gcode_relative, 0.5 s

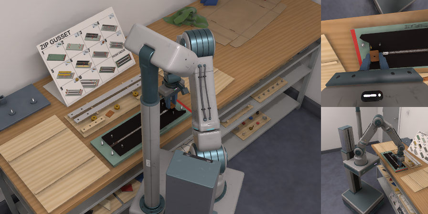R 425 249 50, 1 0 -100, -87 48 -1, 25. Base. Camera -816 -141 1379, 65 23 -72, 34 -94 0

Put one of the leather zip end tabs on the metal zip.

G91 G1 X0.0 Y0.2 Z-9.9 A0.0 B0.0 C0.0 S19.1
